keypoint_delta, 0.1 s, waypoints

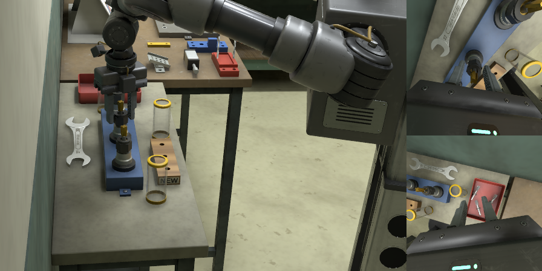R -200 608 1621, -34 90 -25, -59 0 80, 34. L -143 688 1330, 0 100 0, 85 0 52, 42. Base. Camera 786, 3 48 88, 100 -7 0

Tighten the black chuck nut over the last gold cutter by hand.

R500499500 L501500501447501528549500469 B501500500
